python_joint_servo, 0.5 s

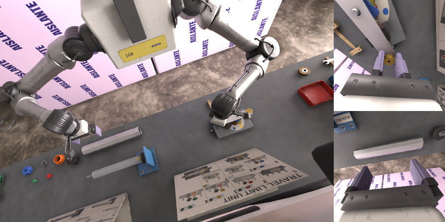R joints 5 76 -12 138 -104 96 -131, 315 -370 222, 0 0 -100, 0 -100 0, 94. L joints 41 46 -59 117 58 -97 110, 419 221 115, 0 1 -100, 77 -63 -1, 25. Torso joints 446. Base. Camera 659 24 851, -46 -3 -89, 28 94 -18
right.servo_j([0.092, 1.321, -0.210, 2.401, -1.823, 1.678, -2.287])
right.gripper.move(0.094)
left.servo_j([0.710, 0.811, -1.027, 2.050, 1.014, -1.700, 1.927])
left.gripper.move(0.025)
torso.move(0.446)
base.move(0.000, 0.000, 0.000)

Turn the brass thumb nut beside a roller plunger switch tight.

left.servo_j([0.846, 0.859, -1.206, 2.054, 1.068, -1.595, 0.809])
left.gripper.move(0.000)
